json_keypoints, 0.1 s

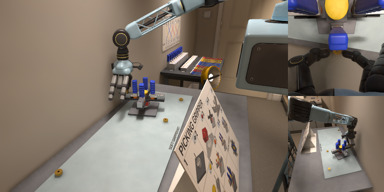R 698 -215 117, 1 0 -100, -23 97 0, 32, tips 0 -28 158, 30 124 157, 0 27 160, -30 124 157. Camera 173 515 505, 44 -79 -43, -88 -47 -4
{"arm": {"points": [697.5, -215.2, 237.3, 704.5, -240.4, 117.3, 692.5, -189.7, 117.3], "thumb": [0.0, -28.5, 158.1], "index": [30.3, 124.2, 157.2], "middle": [0.0, 26.9, 160.2], "ring": [-30.3, 124.3, 157.2]}}

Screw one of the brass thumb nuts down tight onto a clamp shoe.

{"arm": {"points": [692.1, -215.6, 241.8, 706.1, -236.4, 121.8, 679.6, -193.8, 121.8], "thumb": [0.0, -26.1, 158.1], "index": [30.3, 123.9, 157.5], "middle": [0.0, 25.0, 160.2]}}
